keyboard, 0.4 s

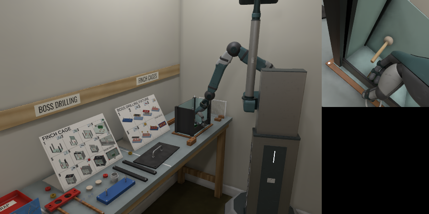R 258 733 1811, 11 97 -21, -84 20 50, 22, tips 14 6 124, 21 43 118, 5 43 115. Base. Camera 798, -1 31 95, 100 2 0

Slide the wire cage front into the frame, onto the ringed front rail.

> d31 r67 s7 i1 q3 l1 z7 thumb 1 16 1 index 1 24 8 middle 0 23 9
